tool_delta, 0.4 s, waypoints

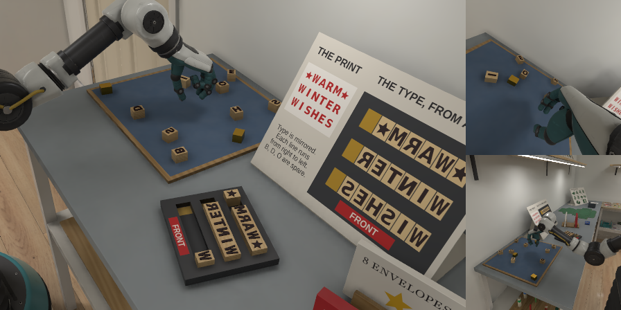R -60 556 960, 0 100 0, 90 0 45, 29, tips 15 25 124, 23 68 125, 6 69 125, -10 40 66, -21 40 59. Base. Camera 635, 4 60 80, 100 -6 0

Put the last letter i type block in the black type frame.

R624544499500501442499t499499500i500500500r500500500l500500500 B500500500
